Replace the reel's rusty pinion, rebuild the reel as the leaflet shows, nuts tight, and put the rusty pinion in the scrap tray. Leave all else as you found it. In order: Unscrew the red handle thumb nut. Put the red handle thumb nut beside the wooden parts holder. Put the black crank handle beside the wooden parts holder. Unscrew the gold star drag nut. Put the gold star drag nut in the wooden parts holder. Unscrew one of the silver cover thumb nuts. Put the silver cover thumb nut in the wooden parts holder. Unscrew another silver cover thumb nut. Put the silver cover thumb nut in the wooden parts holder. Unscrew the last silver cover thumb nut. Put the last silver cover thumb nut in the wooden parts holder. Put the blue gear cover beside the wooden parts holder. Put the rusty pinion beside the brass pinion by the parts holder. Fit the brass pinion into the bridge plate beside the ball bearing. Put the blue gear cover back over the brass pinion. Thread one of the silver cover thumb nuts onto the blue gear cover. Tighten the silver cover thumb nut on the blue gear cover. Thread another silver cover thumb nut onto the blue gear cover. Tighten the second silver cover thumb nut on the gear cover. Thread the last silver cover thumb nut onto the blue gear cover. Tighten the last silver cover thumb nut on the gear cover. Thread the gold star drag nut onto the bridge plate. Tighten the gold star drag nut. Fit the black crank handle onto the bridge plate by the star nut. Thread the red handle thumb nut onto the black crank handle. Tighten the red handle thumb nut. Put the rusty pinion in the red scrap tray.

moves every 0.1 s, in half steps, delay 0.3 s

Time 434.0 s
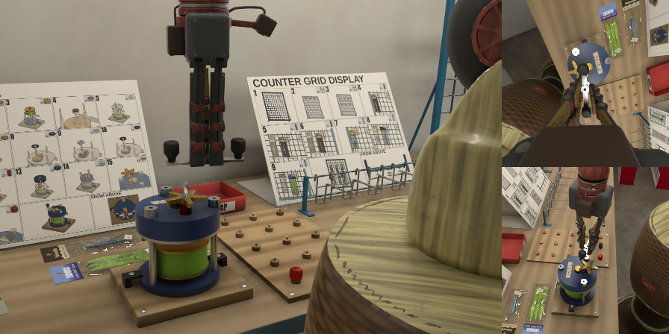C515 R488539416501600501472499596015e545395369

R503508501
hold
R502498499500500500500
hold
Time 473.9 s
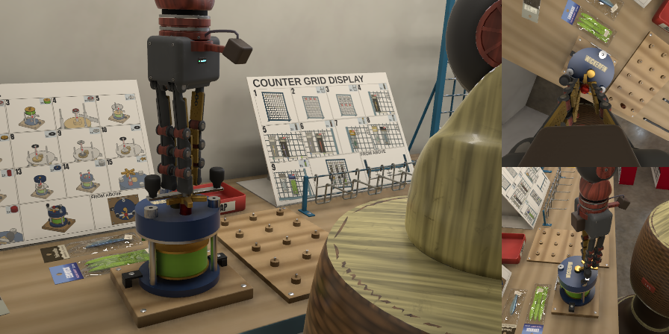C515 R484546412500600500539500592024e539397371

R502496499502384499500
R502496499502382499500
R502496499500384500500
R502498499500384500486
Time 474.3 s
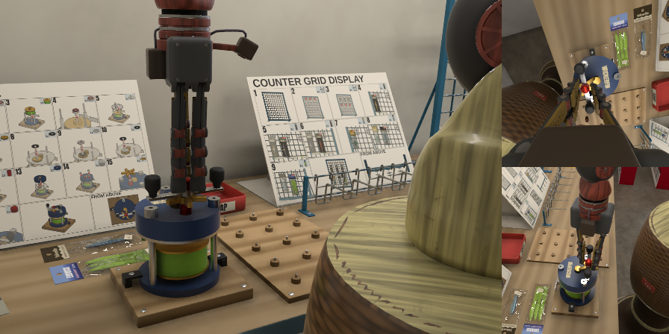C515 R484546412500600500459500591024e539397371

R502498499500384500500
R502498499500390500500
R502496499501430502500
R502498499501472502500
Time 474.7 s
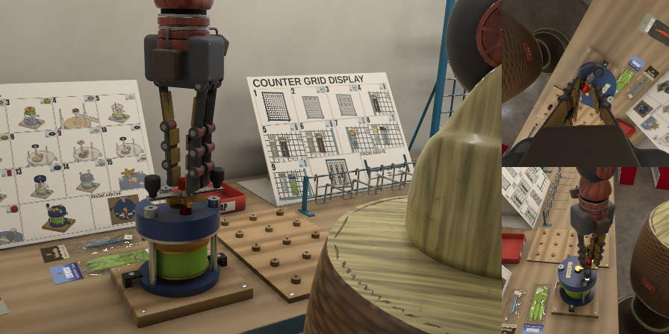C515 R484546412500600500405500532024e539397371

hold
hold
hold
hold
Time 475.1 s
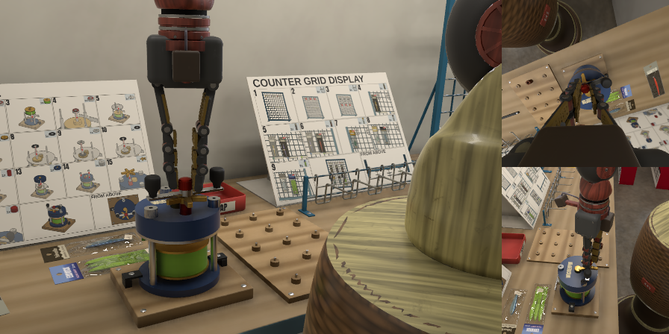C515 R484546412500600500402500481018e539397371

R503498501500542500500
R503498501500586500500
R503498501500608500500
R503498501498608501500
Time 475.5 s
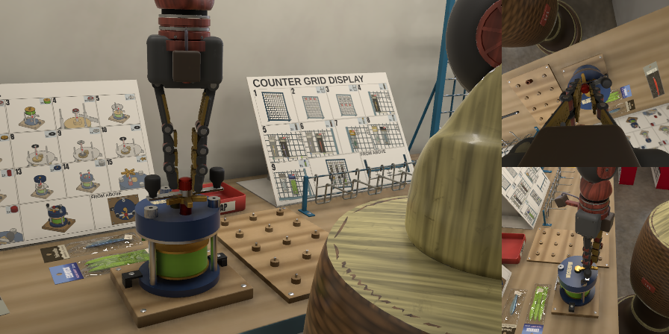C515 R484546412500600500402500481017e539397371

R503498501498610501500
R503498501498610501500
R503498501500610500500
R503498501498610501500
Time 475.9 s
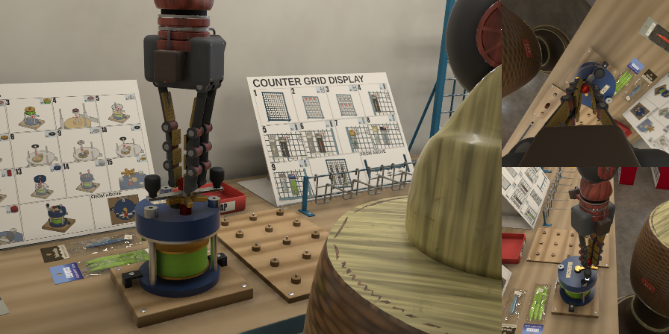C515 R484546412500600500411500546017e539397371

R503498501498610501500
R504496501498610501500
R504496501500610500500
R503496501500610500500
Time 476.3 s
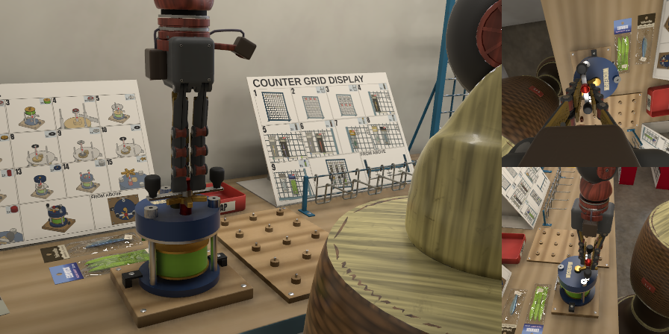C515 R484546412500600500469500595017e539397371

R503496501498608501500
R503496501498608501500
R503496501498610501500
R503496501500610500500
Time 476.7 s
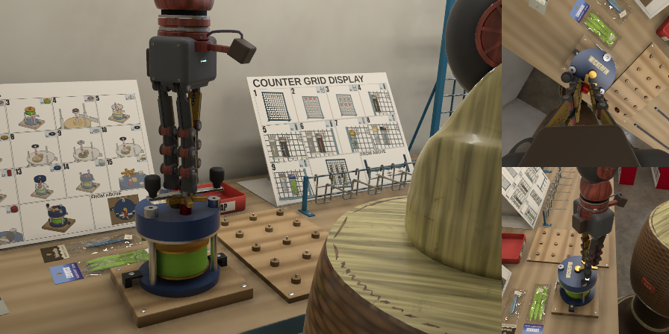C515 R484546412500600500544500590017e539397371

R503496501501610502500
R502496499501610502500
R502496499500610500500
R503496501498610501500
